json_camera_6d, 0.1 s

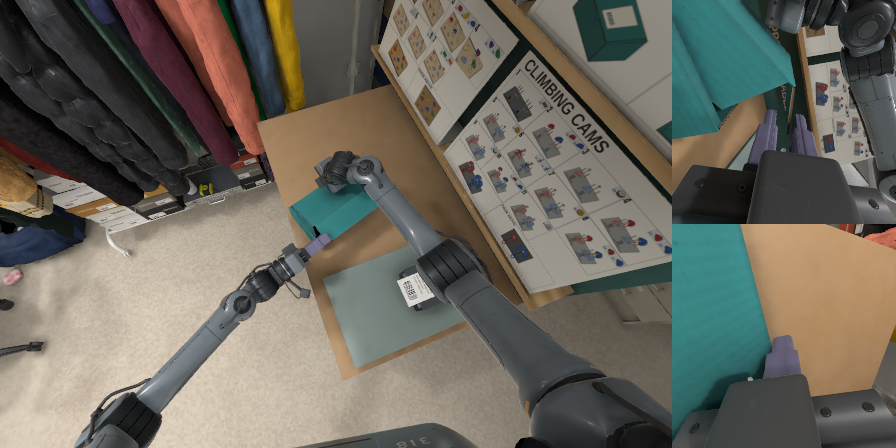R -43 -144 890, -29 -1 96, -56 -81 -17, 0. L -33 42 762, 78 -58 23, 24 -7 -97, 19. Base. Head -9 69. Camera 855, 0 -36 -93
{"right": {"position": [-0.043, -0.144, 0.890], "rotation": [-0.781, 0.581, -0.229, -0.555, -0.814, -0.172], "gripper": 0.000}, "left": {"position": [-0.033, 0.042, 0.762], "rotation": [-0.582, -0.809, -0.087, 0.236, -0.065, -0.970], "gripper": 0.019}, "base": [0.000, 0.000, 0.000], "head": [-0.151, 1.201]}

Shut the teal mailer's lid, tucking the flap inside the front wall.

{"right": {"position": [-0.042, -0.144, 0.890], "rotation": [-0.781, 0.581, -0.229, -0.555, -0.814, -0.172], "gripper": 0.000}, "left": {"position": [-0.041, 0.048, 0.757], "rotation": [-0.572, -0.814, -0.101, 0.260, -0.063, -0.964], "gripper": 0.027}, "base": [0.000, 0.000, 0.000], "head": [-0.150, 1.200]}
